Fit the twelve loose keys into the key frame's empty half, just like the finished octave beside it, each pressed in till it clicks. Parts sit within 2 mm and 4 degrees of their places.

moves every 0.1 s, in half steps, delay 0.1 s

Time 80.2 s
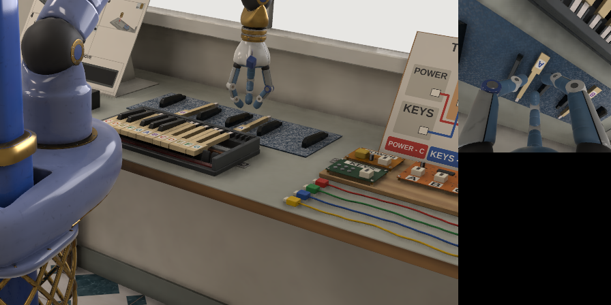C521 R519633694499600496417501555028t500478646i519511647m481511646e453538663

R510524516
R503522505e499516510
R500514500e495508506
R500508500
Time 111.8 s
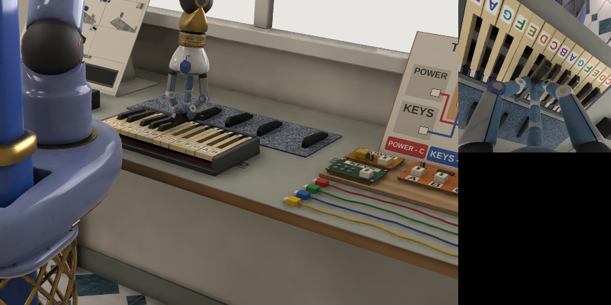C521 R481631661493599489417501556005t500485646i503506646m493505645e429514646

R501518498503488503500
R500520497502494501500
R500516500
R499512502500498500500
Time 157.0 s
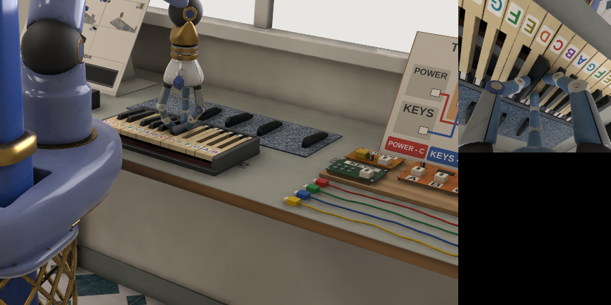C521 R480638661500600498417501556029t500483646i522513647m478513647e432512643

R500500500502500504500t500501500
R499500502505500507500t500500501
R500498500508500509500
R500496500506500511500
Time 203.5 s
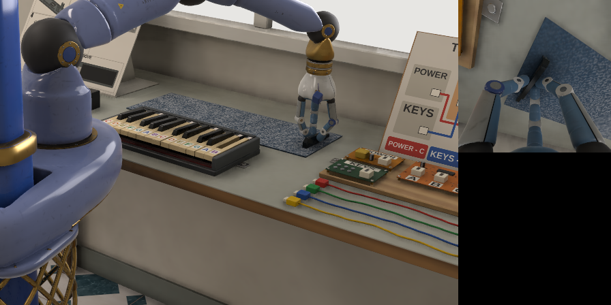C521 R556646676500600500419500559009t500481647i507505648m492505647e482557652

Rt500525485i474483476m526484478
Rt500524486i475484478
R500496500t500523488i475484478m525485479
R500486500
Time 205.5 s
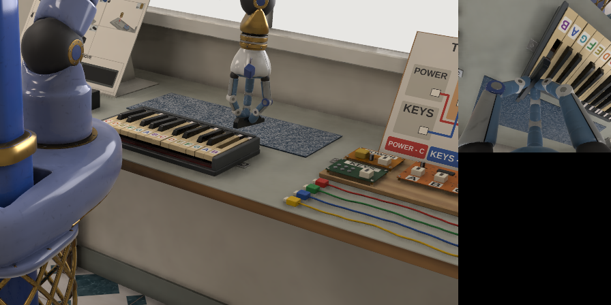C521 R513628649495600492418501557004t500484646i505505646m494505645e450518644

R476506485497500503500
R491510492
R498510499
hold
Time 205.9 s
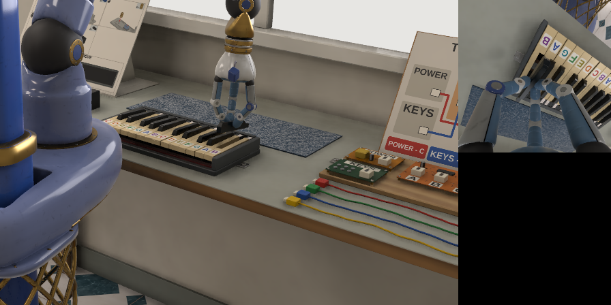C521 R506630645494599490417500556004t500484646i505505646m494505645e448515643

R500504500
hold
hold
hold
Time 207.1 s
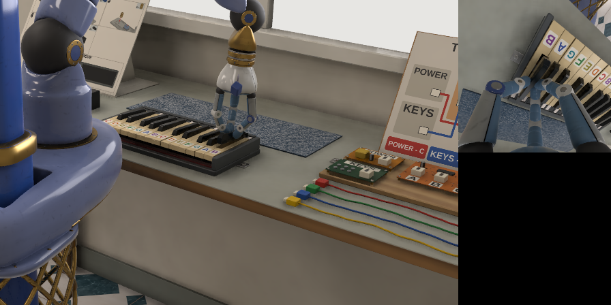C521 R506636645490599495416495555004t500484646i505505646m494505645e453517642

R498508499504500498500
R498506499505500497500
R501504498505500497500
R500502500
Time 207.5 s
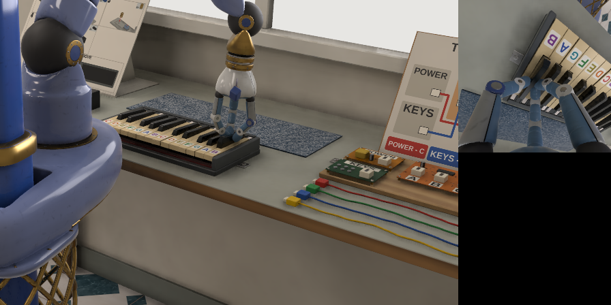C521 R506637644492600498416495554004t500484646i505505646m494505645e453517642

R500502500501500498500
R500500500
hold
hold
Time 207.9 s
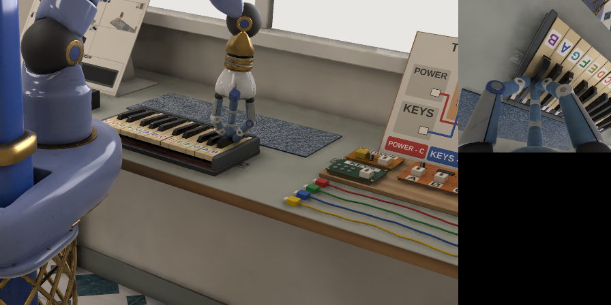C521 R506638644493600499416495554004t500484646i505505646m494505645e454517641

R500500500t500517491i480487484m520488485
R500502500t500506498i493495496m507495496
Rt500499500i501500500m499500500
Rt500499500i501500500m499501500
Rt500498499i501500499m499501499
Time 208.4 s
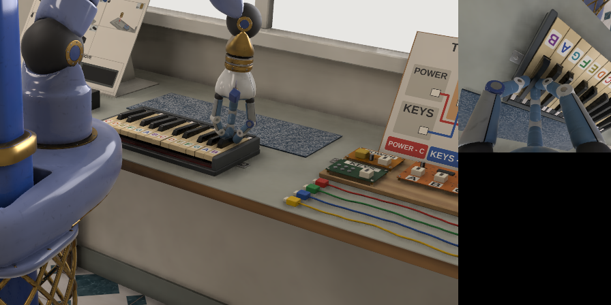C521 R506638645493600499416495554008t500482646i506506647m493506646e454517641

Rt500498499i501501499m498501499
R500496500t500495500i506503500m494503500
R500492500t500495500i510504500m492504501
R500484500t500497501m492503502
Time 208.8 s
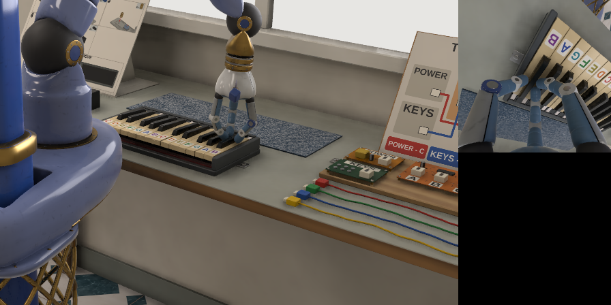C521 R506637645493600499416495554016t500478646i510508646m489508645e454517641

R501478498498502499500t500500501m495502501
R510480498494502498500t500503501i503501501
R520484499491502495500m498500500
R521494500491502495500e496510520
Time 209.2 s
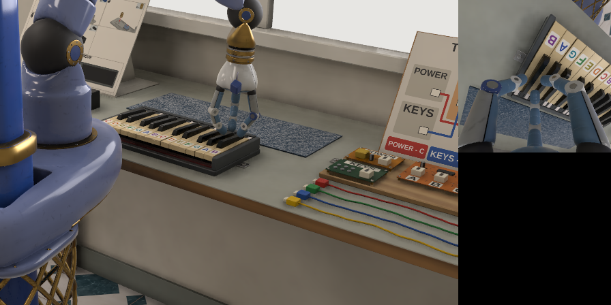C521 R508633644494600496417497555025t500478647i517510646m483510646e452515640

R515502497e500512518
R508508499e504510511
R503512500498500499500e505506507
R498514499
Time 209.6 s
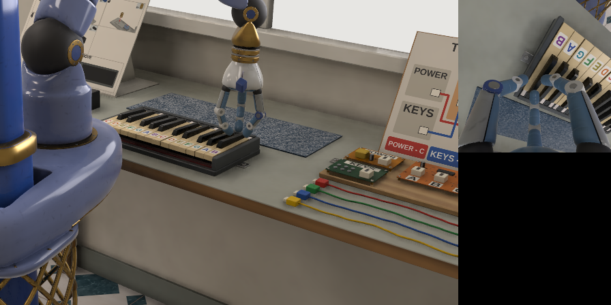C521 R511634644496600493417500556025t500479647i518511647m482510647e452518643

R497514500
R499514502
R499516502
R500516500m500501501
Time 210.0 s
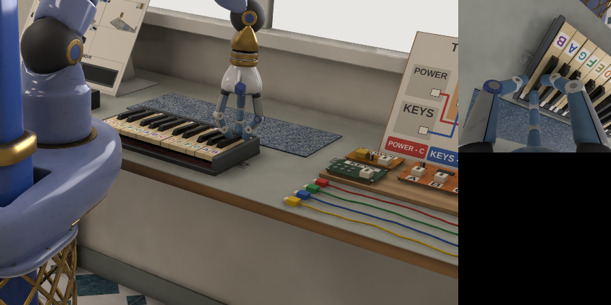C521 R510636644496600493417501556025t500479647i517510646m482509646e453518644

R500514500i500501501
Rm500502501
Rm500503502
Ri500502501
Ri500502502
R500512500t500497500i502504502m496505503
R498494499t500492500i508507502m490509503
R497474500t500487500i515511502m482513502
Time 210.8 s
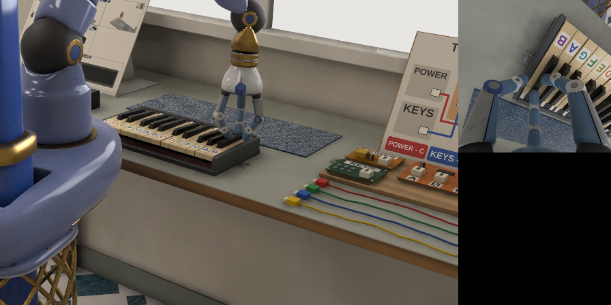C521 R511636644496600493417501556025t500478647i518510646m483509646e453519644

R493460499t500486500i516509500m481512500
R486456498501500498500i509504499m491504499
R473454498503500500500i503500499m498499499
R460450497504500498500
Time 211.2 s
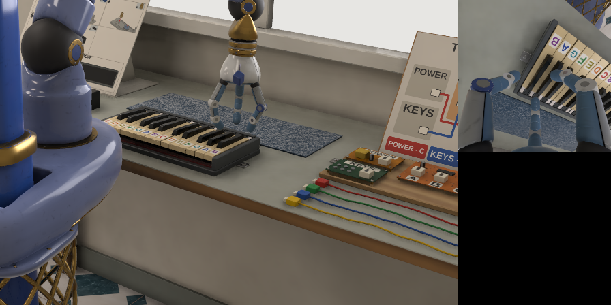C521 R509629644497600493417501556062t500463647i533520647m465522647e448514640

R453442496505500497500e442458448
R451434495504500498500i499500500m501499500
R453430496504500498500
R456434496
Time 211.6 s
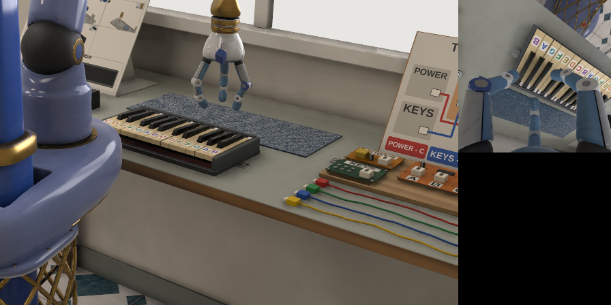C521 R499616643499600497417501556061t500462647i534519647m466519647e437505628

R467452495503500500500
R480472499
R492490501
R499502502
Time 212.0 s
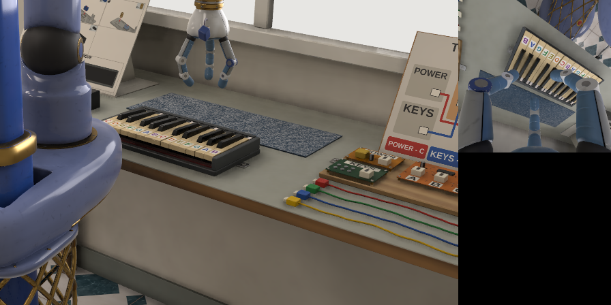C521 R492606643501600500417501556060t500462647i533519647m467519647e431499611

hold
hold
hold
hold
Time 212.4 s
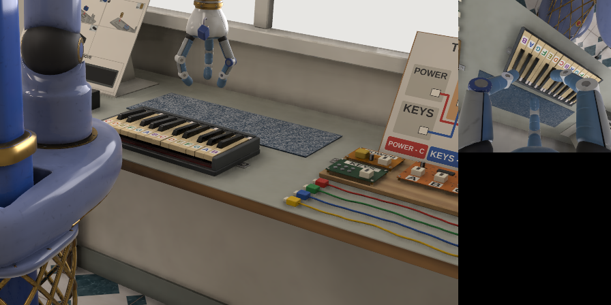C521 R492606643500600500417500556060t500462647i533519647m467519647e431499612

hold
hold
hold
hold
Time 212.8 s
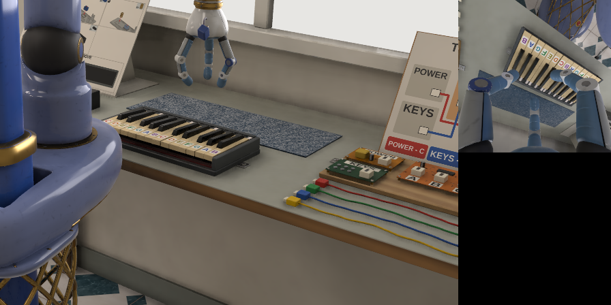C521 R492606643500600500417500556060t500462647i533519647m467519647e431500612

hold
hold
hold
hold
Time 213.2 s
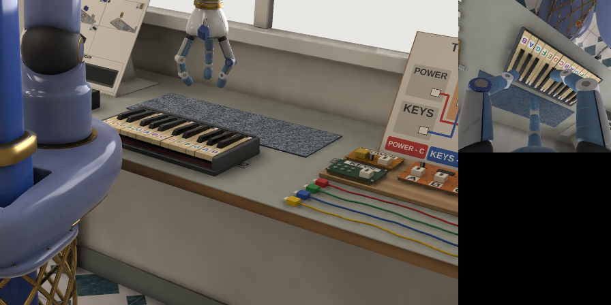C521 R492606643500600500417500556060t500462647i533519647m467519647e431500612

done
